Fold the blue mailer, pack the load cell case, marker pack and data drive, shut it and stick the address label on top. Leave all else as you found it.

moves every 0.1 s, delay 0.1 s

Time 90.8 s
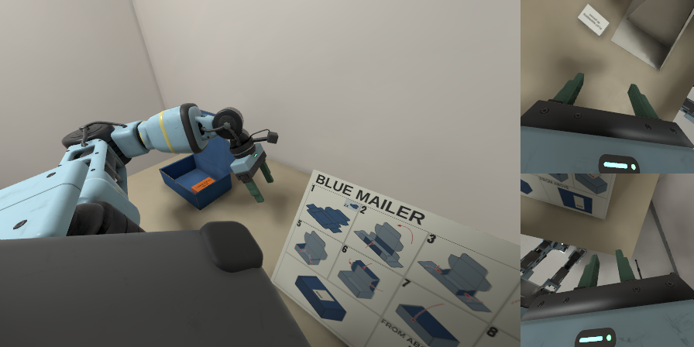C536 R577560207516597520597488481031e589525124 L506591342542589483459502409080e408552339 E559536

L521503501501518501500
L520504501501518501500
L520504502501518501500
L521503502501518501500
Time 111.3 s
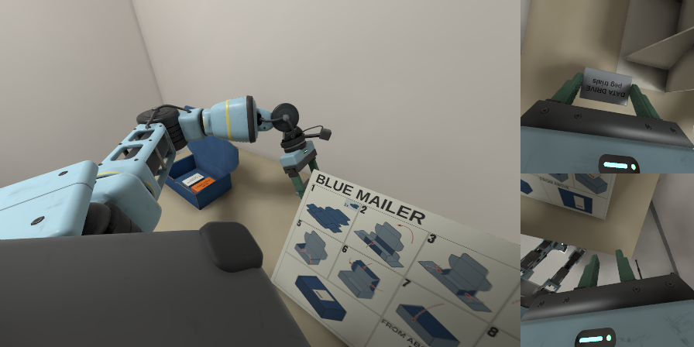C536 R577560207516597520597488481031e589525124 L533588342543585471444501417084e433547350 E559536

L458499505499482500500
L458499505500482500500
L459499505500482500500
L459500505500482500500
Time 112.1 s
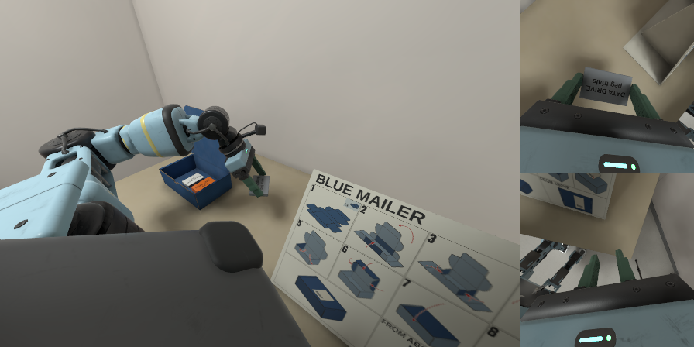C536 R577560207516597520597488481031e589525124 L498587346553585497494501400084e398554331 E559536

L459501511499482500500
L460501515500482501500
L461502518500481501500e481507470
L462503521500481501500e484506473
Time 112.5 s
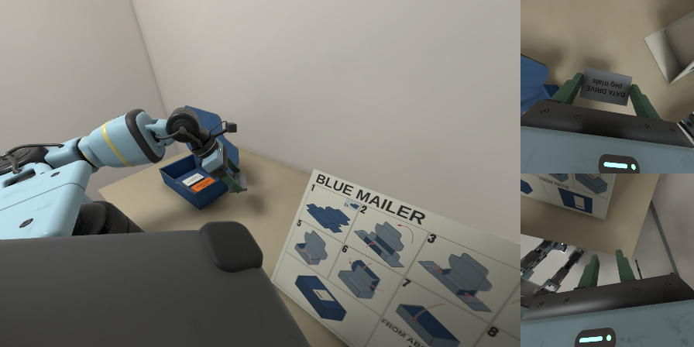C536 R577560207516597520597488481031e589525124 L480588352551585511522500402084e385557316 E559536

L462504525500482501500e488504477
L461503527500482501500e489501479
L462503528500481501500e491500482
L462504528500481501500e494500485
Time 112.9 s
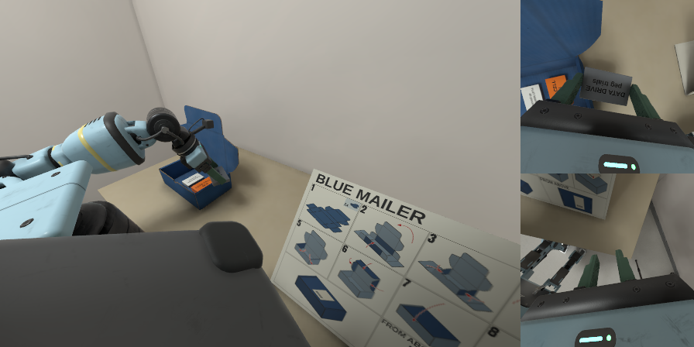C536 R576560207516597520597488481031e589525124 L463589362545586525548500412084e379559305 E559536

L462504528500482501500e495499489
L462505527500482501500e497500490
L466507526500482501500e498501493
L472511526500483500500e500500498
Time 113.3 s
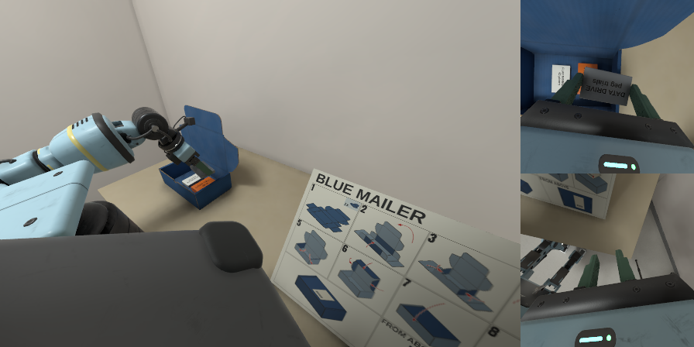C536 R577560207516597520597488481031e589525124 L447591374536586535571500429084e376559300 E559536

Re500499500 L486524522500490500500e502502504
L499536517e504504508
L505540512e504505508
L505538507e504506507
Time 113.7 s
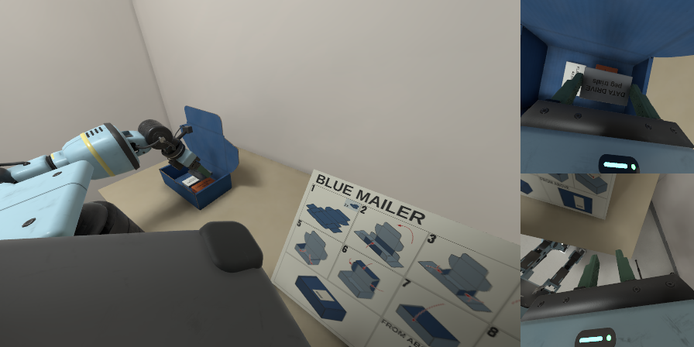C536 R577560207516597520597488481031e589525124 L442604383531587539579500438084e377560301 E559536

L504529503e502506503
L502518501
L500508500
hold
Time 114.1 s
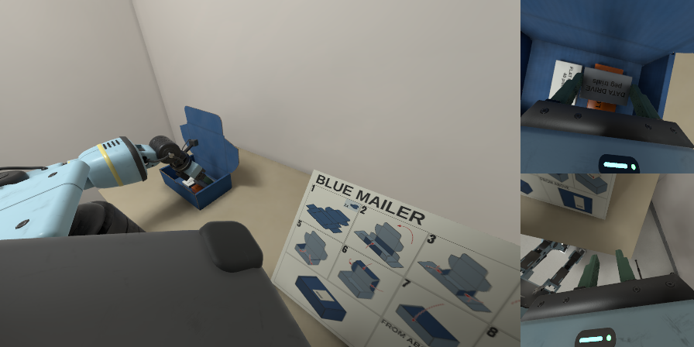C536 R577560207516597520597488481031e589525124 L443615385531586540579500438084e379563303 E559536

L500500499
hold
L500500500
L500501500
L500502500500500500514
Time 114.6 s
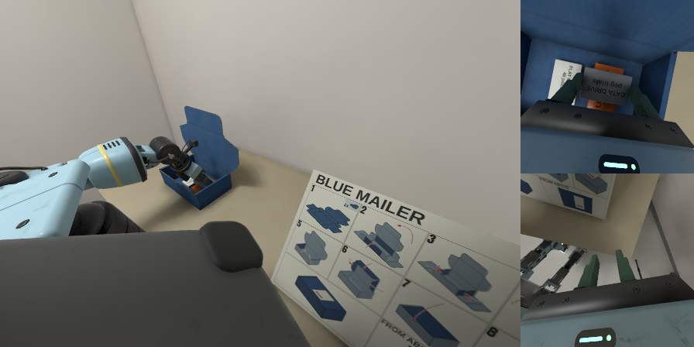C536 R577560207516597520597488481031e589525124 L443616385531586540579500438084e378563303 E559536

hold
hold
hold
L500496500
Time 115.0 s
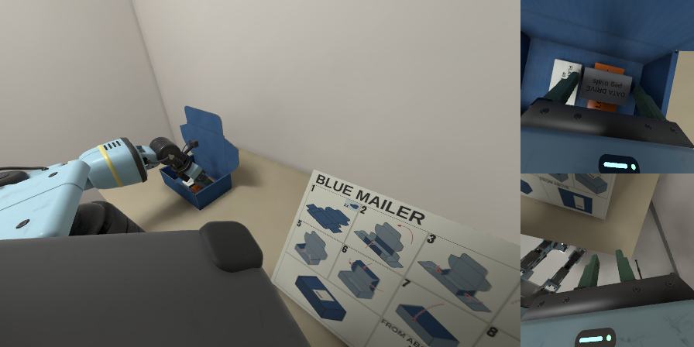C536 R577560207516597520597488481031e589525124 L443616385531586540579500438098e378563303 E559536

L498479498
L496460495e497494495
L495453491e495495491
L496456487500501501460e496493493
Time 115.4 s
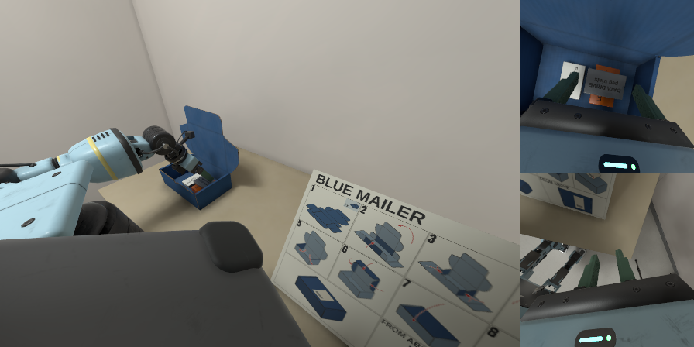C536 R577560207516597520597488481031e589525124 L442601383531586540579500438098e377560301 E559536

L505467483499507502460e498493498
L515477481498513503460e501495505
Re500500500 L523482480498516503473e504494510
L526486479498517503500e506493513
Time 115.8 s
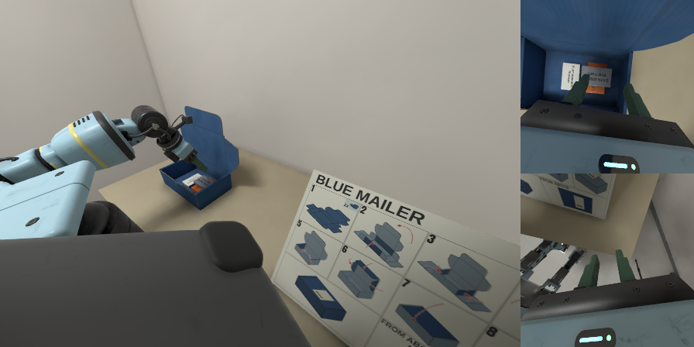C536 R577560207516597520597488481031e589525124 L447589375534588533568502426050e377558302 E559536

L527487478498518504500e507496516
L527486478498518504500
L527486478497517504500
L527487478497518504500
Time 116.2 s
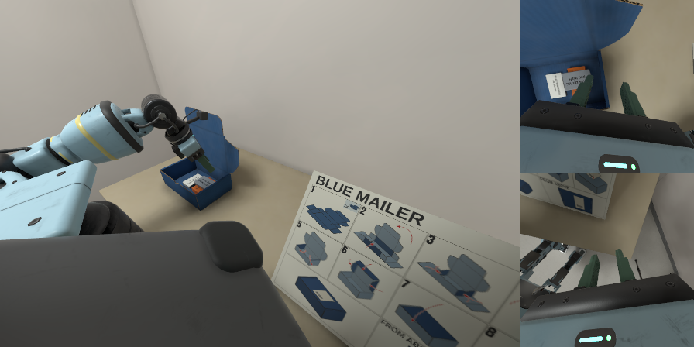C536 R577561207516597520597488481031e589525124 L457585366536591523548503412050e380557307 E559536

L528487478498518504500e514495523
L527486478498517503500e516497524
L527486478498517503500e518496525
L525487480498517503500e518495524
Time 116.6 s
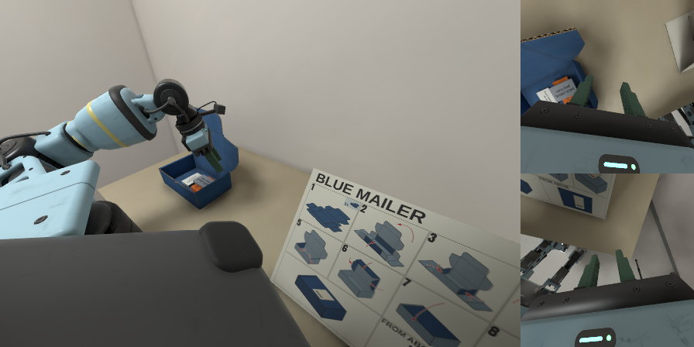C536 R577560207516597520597488481031e589525124 L469577356535593510523502403050e385553317 E559536

L515493487498511503500
L505497496
hold
hold
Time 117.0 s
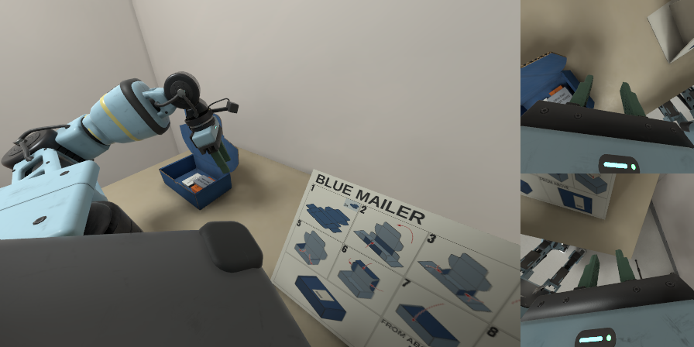C536 R577560207516597520597488481031e589525124 L475575352533594504510501401050e391552324 E559536

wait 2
B500501501
B499504501
B499507502
B499509503
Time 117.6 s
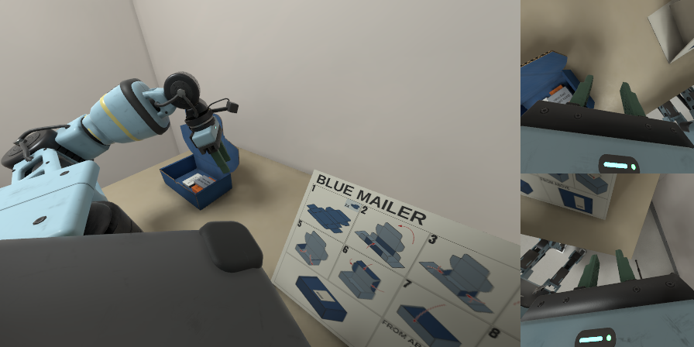C536 R577560207516597520597488481031e588525125 L474575352533594504510501401050e390552324 E559536

B498511505
B497513506
B497516506
B497518507
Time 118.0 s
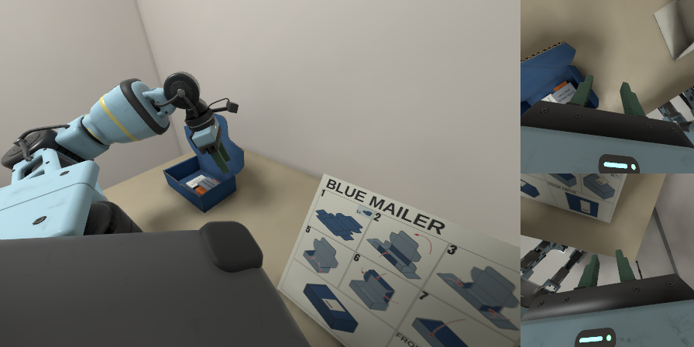C536 R577560207516597520597488481031e588525124 L474575352533594504510501401050e390552324 E559536

B496521508
B496523509
B495525510
B495526510
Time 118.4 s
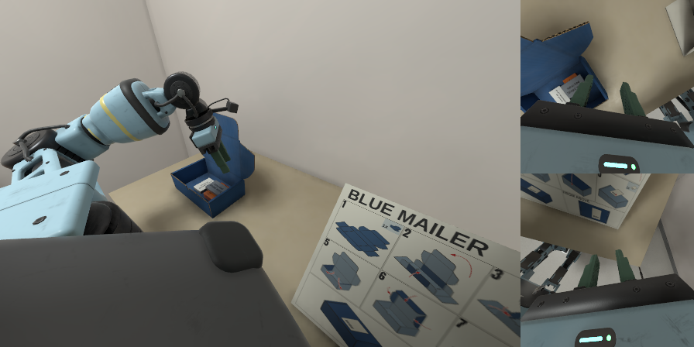C536 R577560207516597520597488481031e589525124 L474575352533594504510501401050e390552324 E559536

B495528511
B495530512
B494532513
B493534513
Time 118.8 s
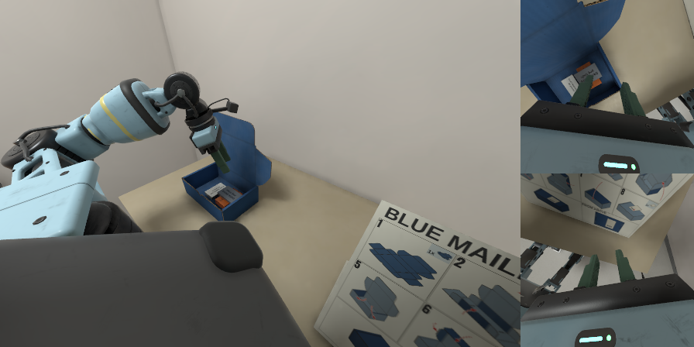C536 R577560207516597520597488481031e588525126 L474575352533594504510501401050e388552325 E559536

B493535513
B493535514
B493536515
B493537515
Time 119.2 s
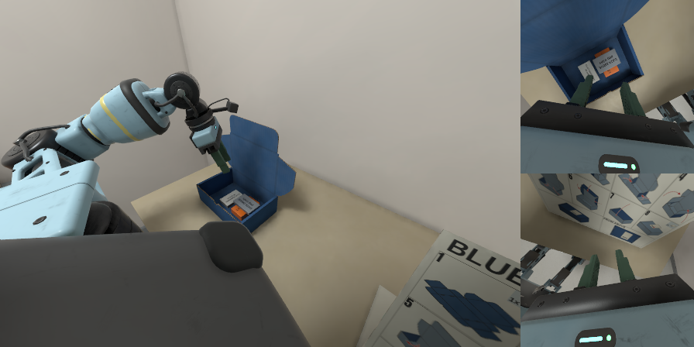C536 R577560207516597520597488481031e589525124 L474575352533594504510501401050e391552324 E559536

B493538515
B493539515
B493540515
B492540516
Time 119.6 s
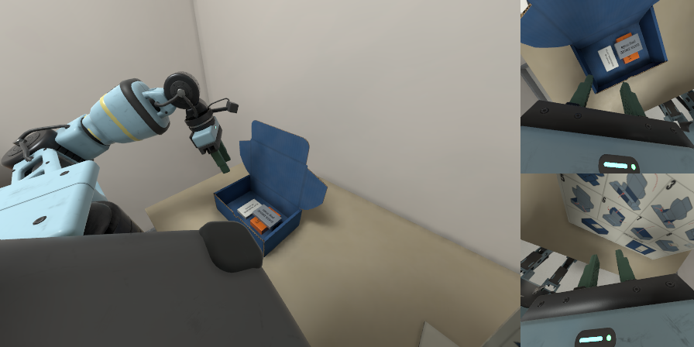C536 R577560207516597520597488481031e588525126 L474575352533594504510501401050e388552325 E559536

B492540516
B493540516
B493539515
B492539515
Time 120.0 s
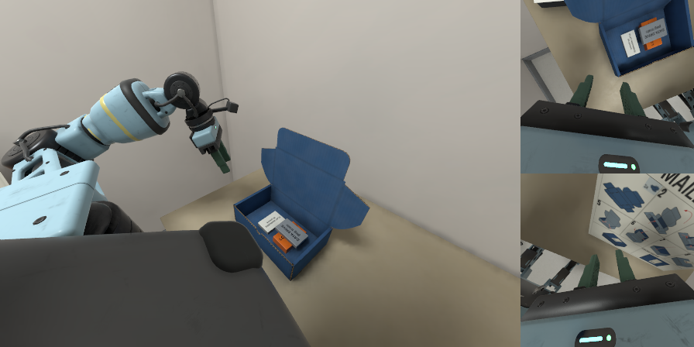C536 R577560207516597520597488481031e589525124 L475575352533594504510501401050e391552324 E559536

B492538515
B493537515
B493537514
B494536514
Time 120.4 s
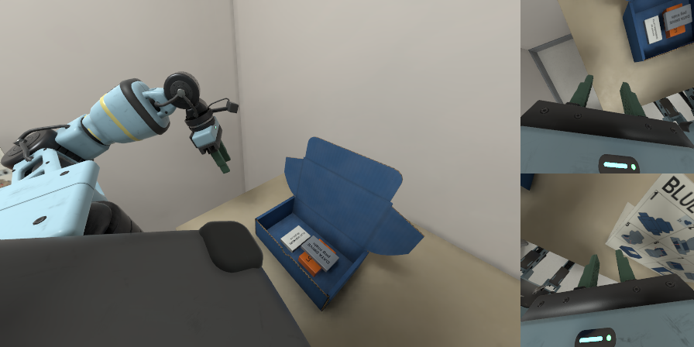C536 R577560207516597520597488481031e589525124 L475575352533594504510501401050e391552324 E559536

B494535514
B494533513
B494532512
B494530512
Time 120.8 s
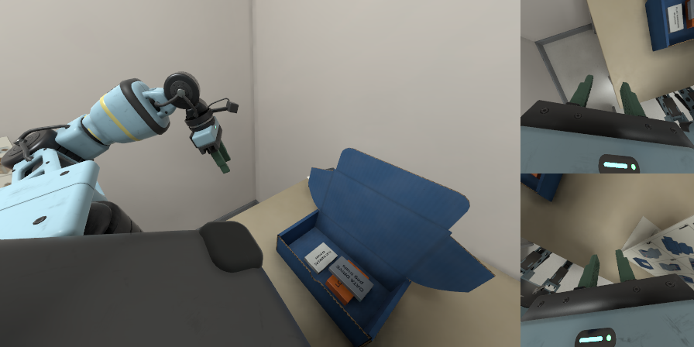C536 R577560207516597520597488481031e589525124 L474575352533594504510501401050e391552323 E559536

B494528512
B495526511
B496525509
B496523508
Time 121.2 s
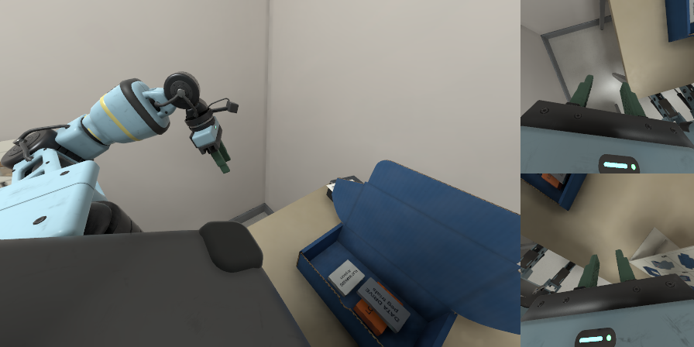C536 R577560207516597520597488481031e589525124 L475575352533594504510501401050e391552324 E559536

B496520508
B497518508
B497516506
B497513505
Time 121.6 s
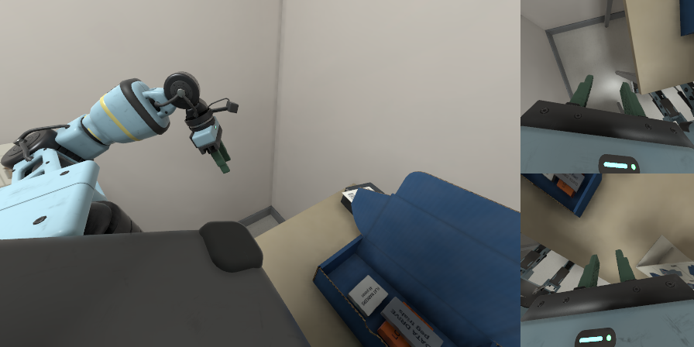C536 R577560207516597520597488481031e588525125 L475575352533594504510501401050e390552324 E559536

B498511504
B499509504
B499506503
B499503501
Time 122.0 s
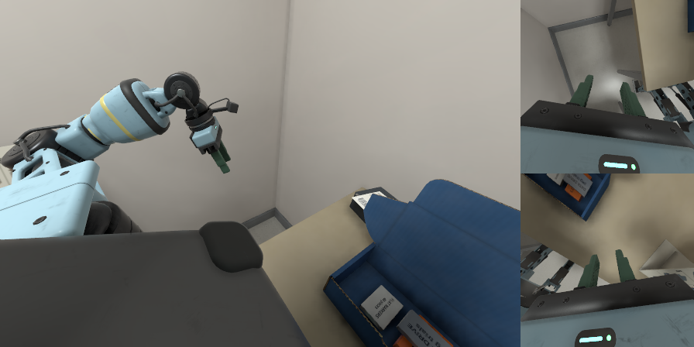C536 R577560207516597520597488481031e589525124 L475575352533594504510501401050e391552324 E559536

hold
hold
hold
hold
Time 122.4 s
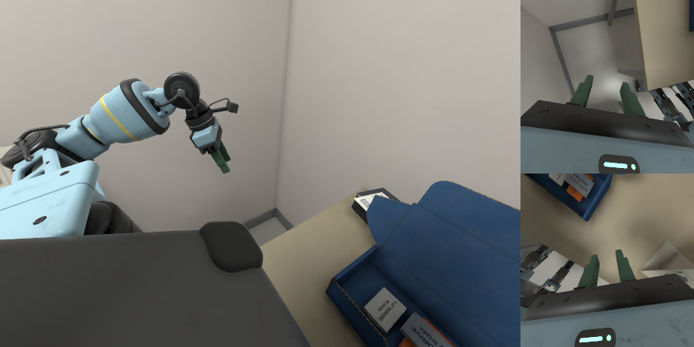C536 R577560207516597520597488481031e589525124 L474575352533594504510501401050e391552324 E559536

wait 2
E499500
E489504
E465514
E433527
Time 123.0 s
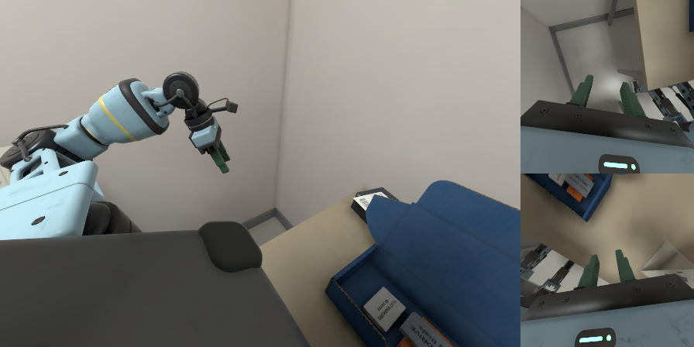C537 R577560209516597521598488483031e591525126 L471574351533594505513501401050e388551321 E557536

E400541
E376551
E363556
E365556
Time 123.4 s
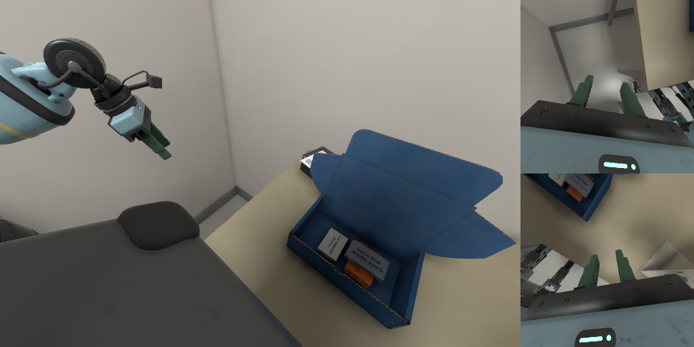C545 R577556238507597525598488518031e619521165 L429571335529594516546501411050e361548278 E537545

E380549
E407538
E443523
hold
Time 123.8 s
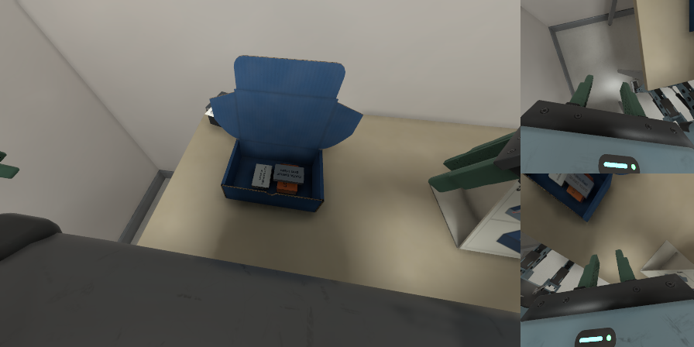C558 R559550278494597525574488566031e632515237 L381565285517594529585501448050e353542201 E506557

hold
hold
hold
hold
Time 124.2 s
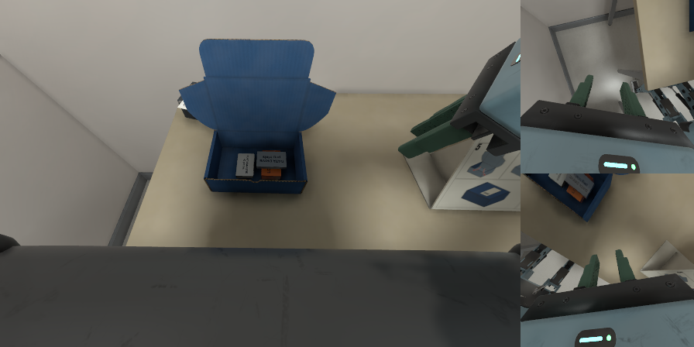C560 R553549284491597524568488573031e630514250 L376564274514594530590501456050e356541188 E501560

hold
R485494512499494498494 L515498513500507500494
R470489524498488496500 L531496527500514499500
R463487530498485495494 L536496534499517499500
R463487529498485496494 L536496533499517499500
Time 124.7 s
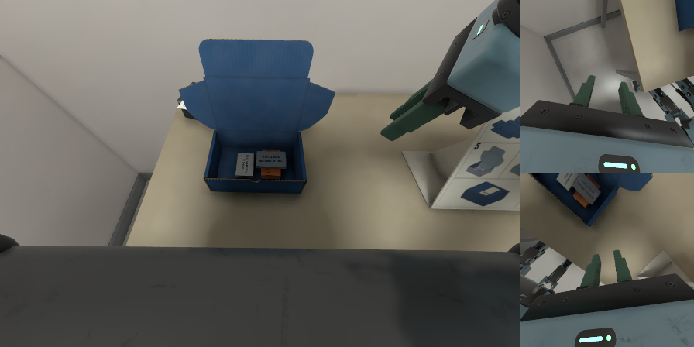C560 R545546291492597521558487580024e624511258 L385563282518594528583500444044e354540196 E501560

R464486527498486496500e461486529 L536495530500517499500
R465487527498486496494e459486525 L536494530500516499500
R464487527498486496500 L536495531500516499500
R464487528498485496496 L536495532500517499500
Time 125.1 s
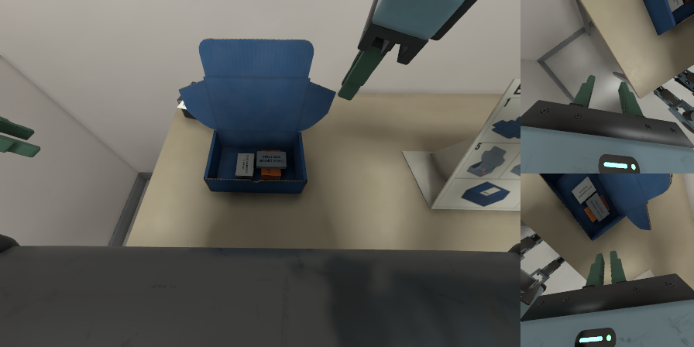C560 R529540303495599516538487592013e606505272 L400560295525594521566499425044e352537218 E501560

R464486528499485496500 L536495531500517499500
R465486528499486496497e474497509 L536495531500516499500e514493548
R465487528499486496500e451492512 L536495531500516499500e518492547
R466488530498487495500 L536494531501517499500
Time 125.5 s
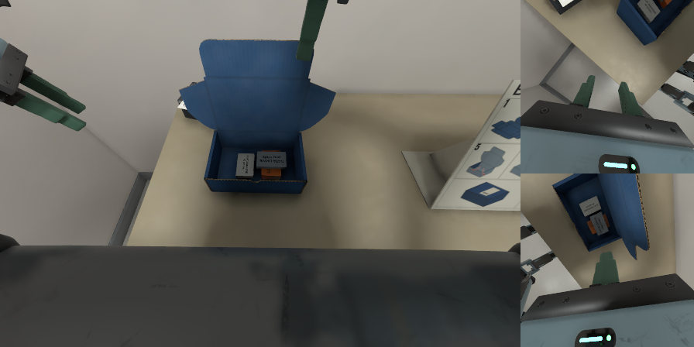C560 R512534317498599512513489598000e581501282 L418558311532594512543497410044e359534246 E501560

R475492534499490496500 L535496531500517499500
R487494540500494498500 L535495532500516499500
R496498544 L537495532500516499500
R501502543 L537495531501516499500
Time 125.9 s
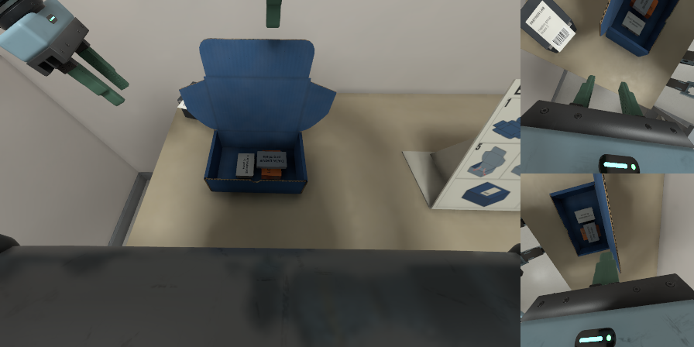C560 R504531331501600509503491600000e566501284 L432556323535594504521496402044e368533262 E501560

R502511530 L536495531501516499500
R501521514 L533497529500515500500
R502528504 L525506517500510500500
R502528500 L514517505
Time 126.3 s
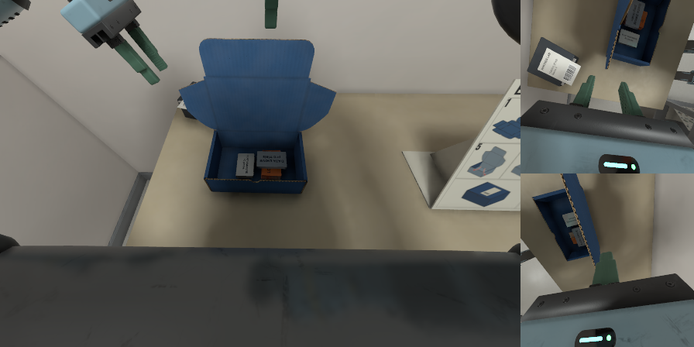C560 R505537341501600510503490599000e558505286 L447554336536593495498496400044e385531278 E501560

R500517498 L507522499e498507499
R499505499 L507522498
L508521499
L508522499
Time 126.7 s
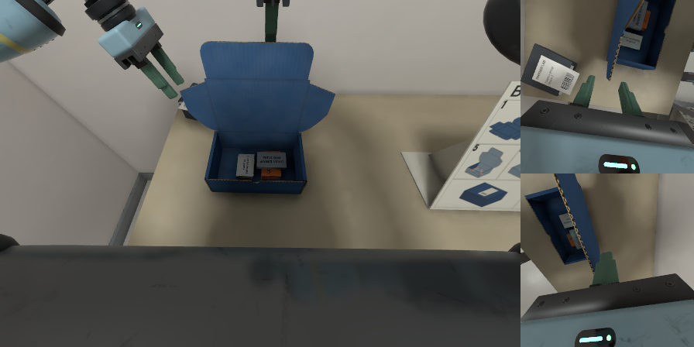C560 R505544341501599510503490599000e562509288 L451565336536593495497496400044e387535280 E501560

L505512499
hold
hold
L500500500500500500494
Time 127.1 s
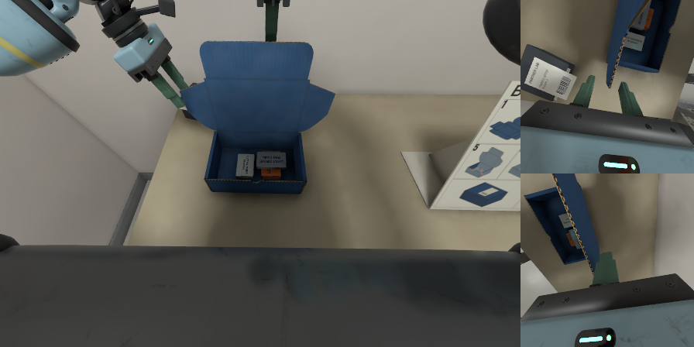C560 R505544341501599510503490599000e562509288 L453569336536593495497496400044e387538281 E501560

hold
L500500500500500500494
hold
L500500500500500500494
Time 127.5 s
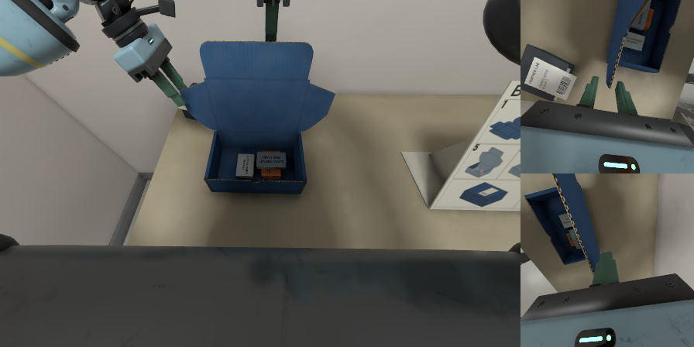C560 R505544341501599510503490599000e562509288 L453569336536593495497496400032e387538281 E501560

hold
L500500500500500500494
hold
L500500500500500500494
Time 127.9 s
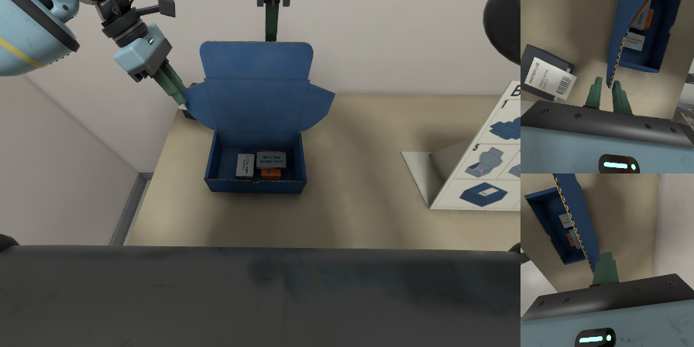C560 R505544341501599510503490599000e562509288 L453569336536593495497496400020e387538281 E501560

hold
L500500500500500500495
hold
L500500500500500500497
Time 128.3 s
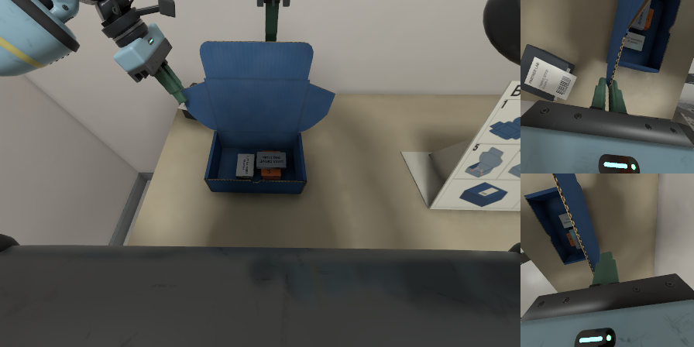C560 R505544341501599510503490599000e562509288 L453569336536593495497496400007e387538281 E501560

hold
R500500498 L500500500500500500497
R499500486502500500500
R499500474504500500500
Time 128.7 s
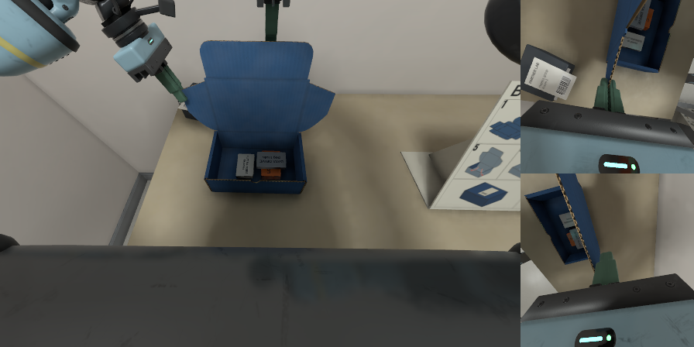C560 R505544339501599511503489599000e564509288 L453569336536593495497496400002e387538280 E501560

R500503469506500500500 L500500500500500500504
R500508470507500500500
R500517474508500500500
R500524479509500500500
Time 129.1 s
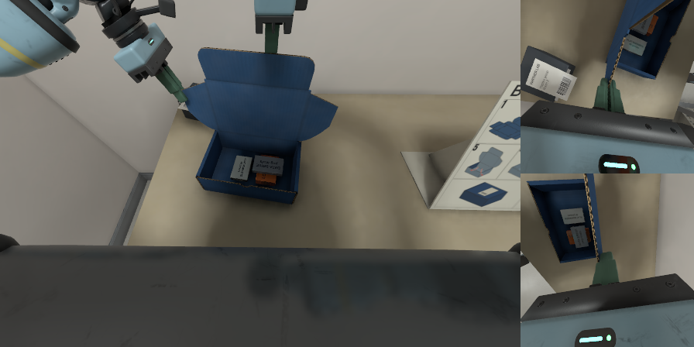C560 R504546327500597524504476597000e575507286 L453569336536593496496498400002e387538280 E501560

R501535486509499499500
R503544495509499498500
R503538505512500498500
R503531510514500498500e503506501
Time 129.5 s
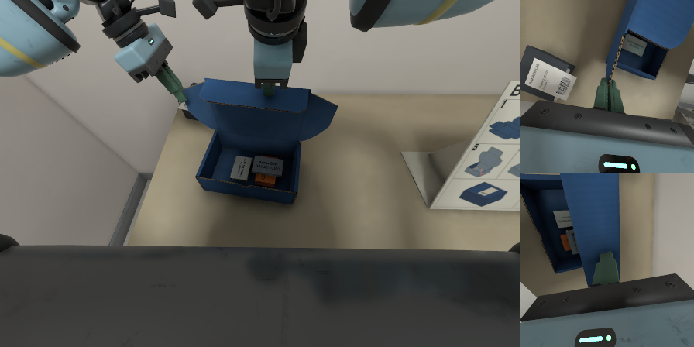C560 R504558323501591540503460591000e579510286 L453569336536593495496497400002e387538281 E501560

R502527514515500499500 L498500500500499500500
R501526517513500499500
R501519515507500499500
R500507504502500500500
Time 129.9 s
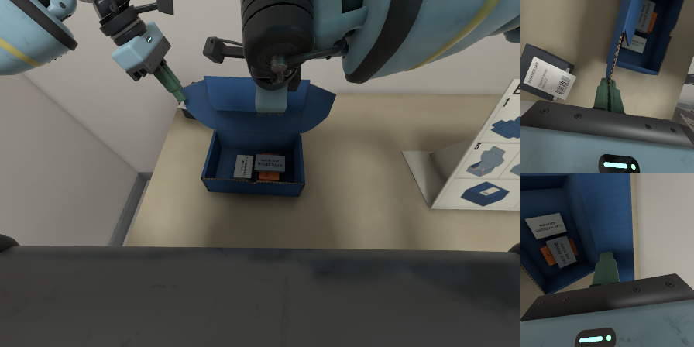C560 R504565328502582557502443582000e579510286 L453568336536593495497496400002e387537280 E501560

R500498486
R501491472
R508485471496500502500
R516480475491499505500
